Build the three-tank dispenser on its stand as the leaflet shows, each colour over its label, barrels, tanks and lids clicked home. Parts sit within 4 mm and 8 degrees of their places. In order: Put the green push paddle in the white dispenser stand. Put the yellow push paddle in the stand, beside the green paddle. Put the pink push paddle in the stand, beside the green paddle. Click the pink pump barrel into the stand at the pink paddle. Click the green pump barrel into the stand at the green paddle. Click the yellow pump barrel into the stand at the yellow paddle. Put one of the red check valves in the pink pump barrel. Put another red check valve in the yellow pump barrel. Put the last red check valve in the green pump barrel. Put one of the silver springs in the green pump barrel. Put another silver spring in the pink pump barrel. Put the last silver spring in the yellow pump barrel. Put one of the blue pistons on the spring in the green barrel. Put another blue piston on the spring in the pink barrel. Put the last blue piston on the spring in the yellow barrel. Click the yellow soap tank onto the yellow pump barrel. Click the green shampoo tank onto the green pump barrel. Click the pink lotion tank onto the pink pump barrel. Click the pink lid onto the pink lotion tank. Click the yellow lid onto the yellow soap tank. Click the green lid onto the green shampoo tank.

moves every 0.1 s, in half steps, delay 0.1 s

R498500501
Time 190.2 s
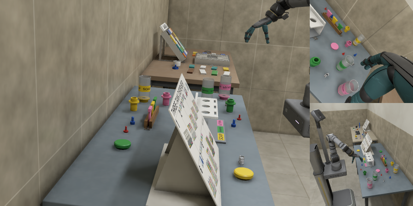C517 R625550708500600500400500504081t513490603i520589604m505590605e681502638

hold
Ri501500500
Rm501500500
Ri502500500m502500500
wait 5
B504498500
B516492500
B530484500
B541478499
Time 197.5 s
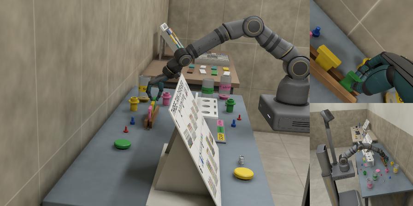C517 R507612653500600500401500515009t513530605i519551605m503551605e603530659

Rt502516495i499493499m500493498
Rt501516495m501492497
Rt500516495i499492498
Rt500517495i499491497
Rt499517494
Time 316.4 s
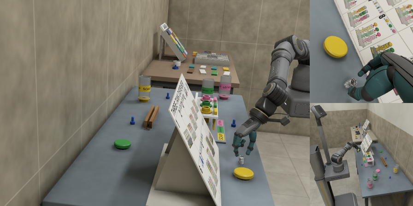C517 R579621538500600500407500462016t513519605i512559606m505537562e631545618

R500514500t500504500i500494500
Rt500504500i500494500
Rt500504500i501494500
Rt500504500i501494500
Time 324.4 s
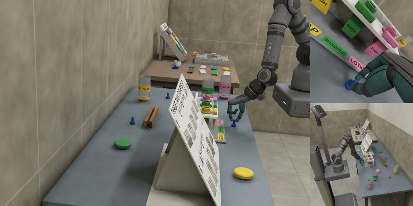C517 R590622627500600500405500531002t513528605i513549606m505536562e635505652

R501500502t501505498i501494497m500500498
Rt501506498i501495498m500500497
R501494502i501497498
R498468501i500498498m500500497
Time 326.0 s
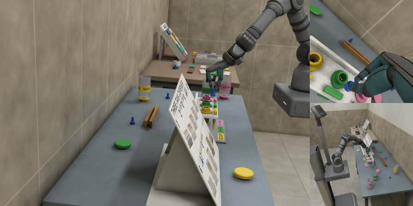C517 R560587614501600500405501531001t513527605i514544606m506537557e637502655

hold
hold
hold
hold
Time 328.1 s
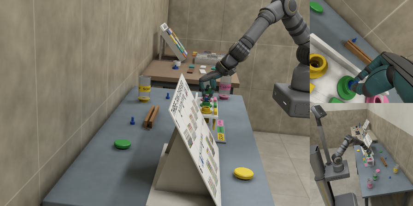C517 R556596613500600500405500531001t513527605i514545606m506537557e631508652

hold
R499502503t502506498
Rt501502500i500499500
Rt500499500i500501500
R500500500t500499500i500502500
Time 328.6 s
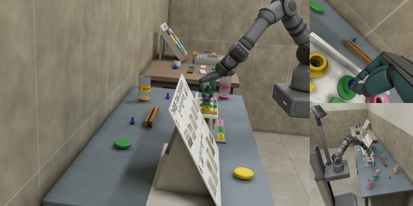C517 R556597613500600500405500531002t513526605i514545606m506537557e631508652

Rt500498500
R499496503t500498500i499504501
R497480517500502500500t500496499i499509500m500500501
R490464535t500491499i498520500m500500503
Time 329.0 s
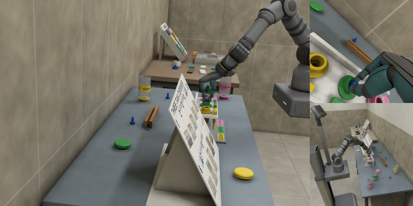C517 R556597613500600500405500531005t513523605i514545606m506536557e631508652

R480464573500506500500t500493499i499514499m500500504
R469474606499508498500t500497500i500508499m500500504e509484549
R460492630499510498500t500502500m500500502e502490554
R458504640500510500500m500500501e497496552
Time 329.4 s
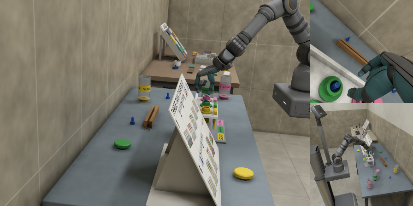C517 R553592622500600500406500533019t512516604i513560606m506536561e633505657

R457512642500512500500m500500501
R459514642500512500500
R459514642500514500500
R459514642500514500500
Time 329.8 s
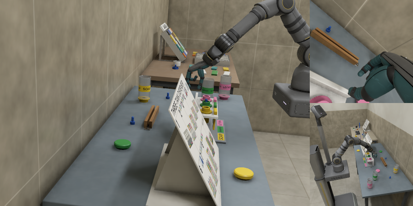C517 R546593645500600500408500539017t513519604i513560605m506536562e632505665

R459514642501514502500
R459514642501514502500
R459516642501514502500
R459516642500516500500e475540557
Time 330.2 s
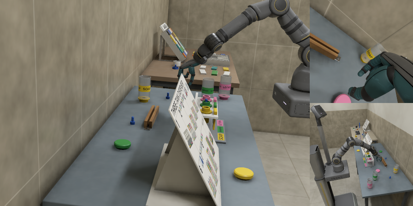C517 R539595668500600500411500546017t513519604i513560605m506536562e629508672

R458516640500516500500e475546562
R458516640500514500500
R458522640501514502500
R459530637501512502500
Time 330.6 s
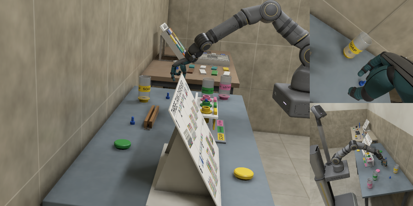C517 R532598692501600500416501554017t513519604i513560605m506536562e625515682

R463552627501512502500
R468572609501510502500
R479586575501508502500
R488586543
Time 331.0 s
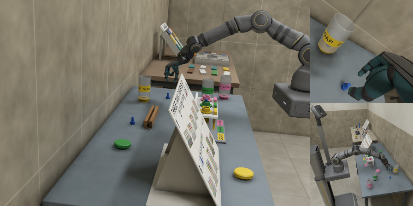C517 R526606713501600500420501560017t513519604i513560605m506536562e620528690

R496560515
R499532503
hold
hold
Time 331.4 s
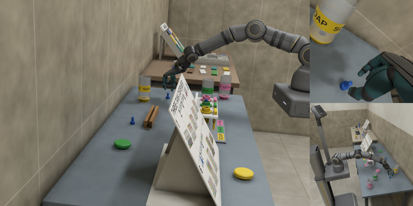C517 R524617718500600500421500561017t513519604i513560605m506536562e617537691

hold
R500500500
R498506501t500505500i500496500
R498518501
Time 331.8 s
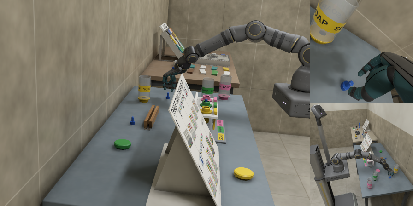C517 R524617718500600500421500561017t513519604i513560605m506536562e617537691

R499526498t500505500i500496500
R500526500t500504500i500495500
R500518500t500504500
Rt500504500i500495500
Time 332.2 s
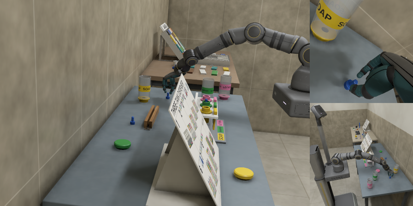C517 R524621718500600500421500561008t513525605i513555605m506536562e616540691

Rt500504500i500495500
Rt500504500i500495500
Rt500505500i501495500
Rt500503500
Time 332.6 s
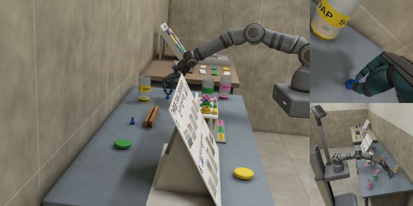C517 R524622718500600500421500561001t513529605i513550606m506536562e616540691

Rt500504498i501496498m500500499
Rt500504498i500495498m500500498
R501484497t501507498i501493498m500500497
R504458489m500500497
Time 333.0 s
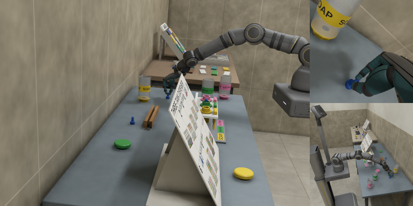C517 R524622718500600500421500561000t513530604i513548605m506536561e616540691

R513436466500496500500m500500497
R529432432500492500500e527412481
R542436404499490498500
R549444386499488498500
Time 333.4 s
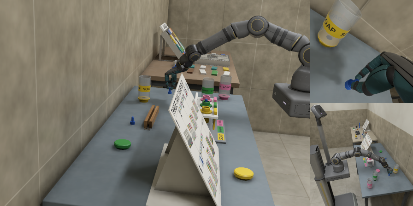C517 R526613711499600500419499559000t513530605i514548606m506537558e618532689

R553448379499486498500
R554452377499486498500
R554452377499484498500
R553452375499484498500
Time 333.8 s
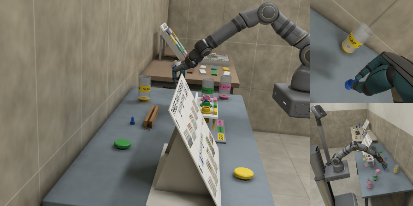C517 R535604692499600500415499553000t513530605i514548606m506536558e624516681

R551452376499484498500
R551452376500484500500
R551452376500484500500
R554452377499484498500e545460469
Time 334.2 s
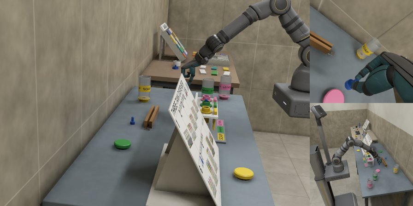C517 R543596671499600500411499545000t513530605i514548606m506536558e632506673

R554454377499484498500e543466474
R552454378499484498500
R552462378499486498500
R550472378499488498500
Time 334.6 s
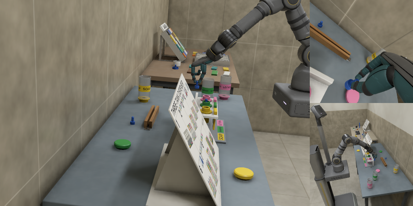C517 R552588650499600500407499536000t513530605i514548606m506536558e639500667

R545494396500490500500
R530520425500492500500
R517532459
R508526483
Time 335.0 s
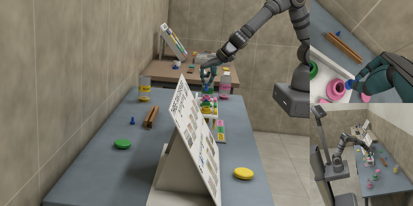C517 R559588634499600500405499531000t513530605i514548606m506536558e642498662

R502512495
hold
hold
hold
hold
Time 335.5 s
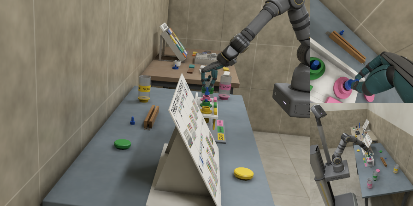C517 R560591633500600500405500531000t513530605i514548606m506536558e641499661

R499500503
R499502503
R499506503
R499510503
R499512503
R499512503
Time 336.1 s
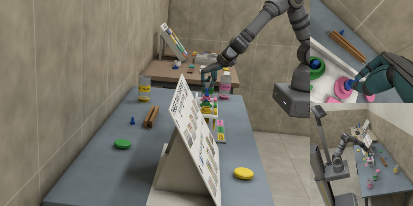C517 R559592633500600500405500531000t513530605i514548606m506536558e640499661

R499512503
R501512502
R501512502
R500514500
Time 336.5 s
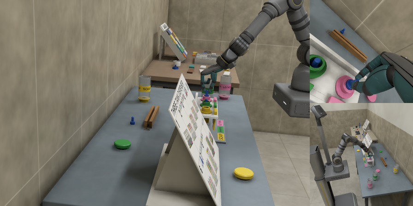C517 R559594633500600500405500531000t513530605i514548606m506536558e639500661

R498514501
R498512501
R499508503
hold
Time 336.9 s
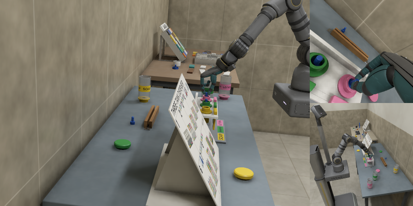C517 R559596633500600500405500531000t513530605i514548606m506536558e638501660

hold
hold
Rt501504499i500495499m500500499
R501500502t500501500i500498500
Rt500499500i500501500m500500501
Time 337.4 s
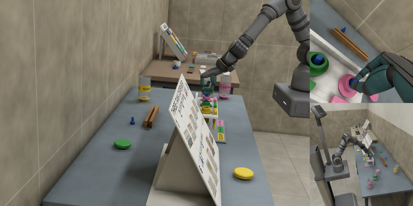C517 R559597633500600500405500531000t513530605i514548606m506537558e638501660

Rt500499500m500500501
R500500500t500498500i500502500
R498498501t500498500i500503500
R490482502500502500500t500495500i500506500
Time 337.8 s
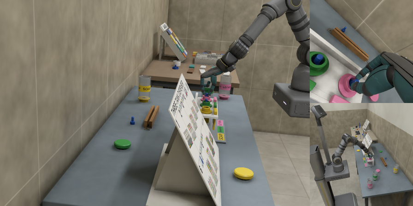C517 R560597633500600500405500531003t513528605i513550606m506537558e638501660

R476464504500504500500t500491499i500510499m500500502
R447460509500508500500i499508499m500499503
R422466511500512500500t500495500
R409480512500512500500m500500502
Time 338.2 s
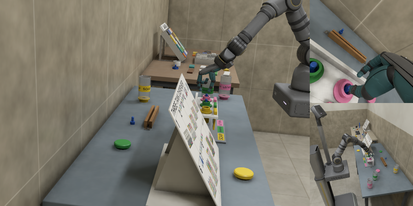C517 R556592633500600500405500533014t513521604i513558605m506536560e637501661

R414490513500510500500
R441496509500506500500
Rm500501501
Ri500499500
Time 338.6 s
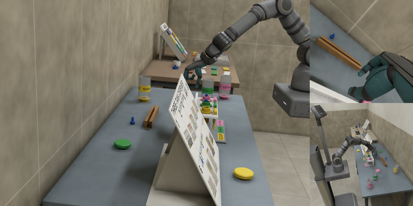C517 R542590635500600500408500538017t513519605i513560605m506536561e629508661

hold
hold
hold
B507504500
B519511500
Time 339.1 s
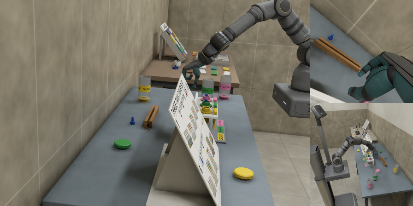C517 R541590635500600500408500539017t513519605i513559605m506537562e629508660

B532519500
B542525499
B549529499
B551530500
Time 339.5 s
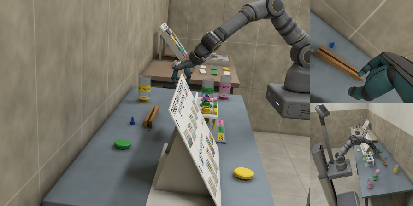C517 R529590629500600500408500539017t513519605i513559605m506537562e617509654

B549529500
B542525499
B532519499
B520511500
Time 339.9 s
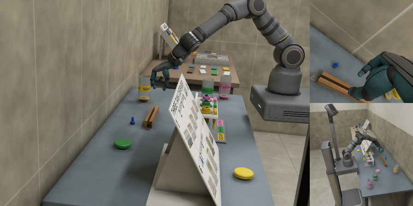C517 R508590618500600500408500539017t513519605i513559605m506537562e596508643

hold
hold
hold
hold
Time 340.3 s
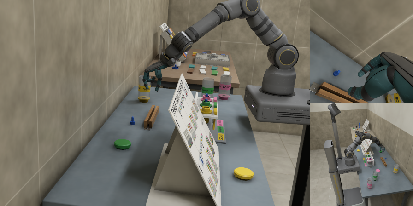C517 R503590616500600500408500539017t513519605i513559605m506537562e591508641

hold
hold
hold
R480516505500502500500
R457536506500504500500
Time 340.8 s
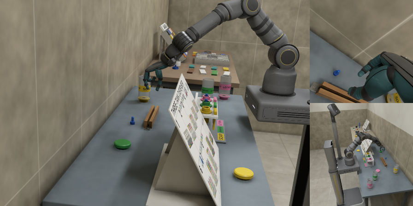C517 R503590615500600500408500539017t513519605i513559605m506537562e591508641

R433562508500506500500
R421580510500508500500
R424594512500510500500
R434600510499510503500
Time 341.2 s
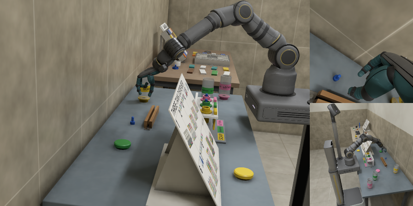C517 R494598616501600500409500542017t513519605i513559605m506537562e583518639

R455594507499508503500
R476580504
R490552502
R497526503501502502500
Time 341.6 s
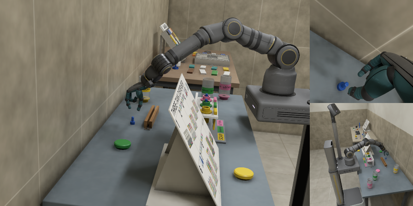C517 R485614617501600500411501546017t513519605i513559605m506537562e576533636

hold
hold
hold
R500512500t500504500i500498500
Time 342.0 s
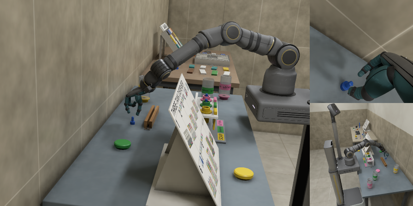C517 R485617618500600500412500547017t513519605i513559605m506537562e575536635

R500522500t500506500i500496500
R500528500t500506500i500495500
R499522503t500505500i500495500
R501514502t500505500i500495500
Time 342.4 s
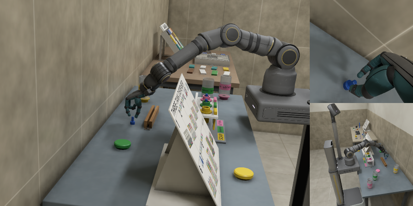C517 R485620617500600500412500547009t513524605i513556605m506537562e575538634

Rt500505500i501495500
Rt500505500i501495500
Rt500506500i501495500
Rt499506500i500495500
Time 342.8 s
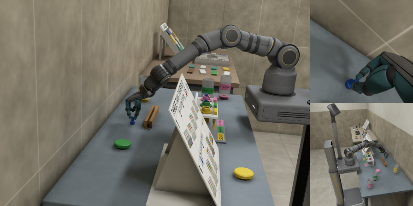C517 R485622617500600500412500547002t513529605i513550606m506537562e574539634

Rt500504499i500497499
Rt500505498i500495498m500500498
R501496502i501495498m500500497
R503472501500498500500t501508498i501492498
